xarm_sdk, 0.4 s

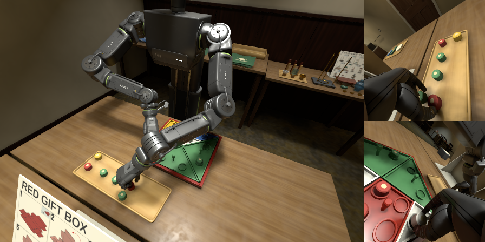R 401 85 49, 0 0 -100, 79 61 0, 13, tips 12 21 104, 13 55 105, 5 37 53, -9 35 47, -18 35 43. L 617 116 47, 0 0 -100, -71 71 0, 21, tips 13 -16 104, 12 -63 105, 5 -37 62, -8 -34 55, -18 -32 50. Base. Camera 834 388 594, -72 -30 -63, -43 90 7
right.set_servo_cartesian([401.4, 85.0, 49.4, 179.9, -0.1, 127.6])
right.set_gripper_position(136)
right.move_thumb(12.4, 20.8, 104.4)
right.move_index(12.6, 55.1, 105.4)
right.move_middle(5.4, 37.5, 53.0)
right.move_ring(-8.6, 35.1, 47.4)
right.move_little(-18.2, 34.8, 42.9)
left.set_servo_cartesian([616.6, 116.2, 46.8, 179.8, -0.1, -135.0])
left.set_gripper_position(224)
left.move_thumb(12.7, -16.0, 104.2)
left.move_index(12.3, -63.0, 105.5)
left.move_middle(5.4, -36.7, 62.4)
left.move_ring(-8.4, -33.9, 55.4)
left.move_little(-18.2, -32.4, 49.8)
base.move(0.0, 0.0, 0.0)

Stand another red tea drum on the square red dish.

right.set_servo_cartesian([402.8, 85.1, 40.8, 179.9, -0.1, 127.6])
right.set_gripper_position(0)
right.move_thumb(13.6, 33.5, 101.5)
right.move_index(15.0, 42.6, 101.4)
right.move_middle(5.4, 37.5, 52.9)
right.move_ring(-8.8, 35.2, 47.3)
right.move_little(-17.8, 34.8, 42.8)
left.set_servo_cartesian([616.2, 116.9, 36.0, 179.9, -0.1, -135.0])
left.set_gripper_position(227)
left.move_thumb(12.8, -15.9, 104.2)
left.move_index(12.2, -62.7, 105.5)
left.move_middle(5.4, -36.8, 62.6)
left.move_ring(-8.5, -33.9, 55.9)
left.move_little(-17.7, -32.1, 49.5)
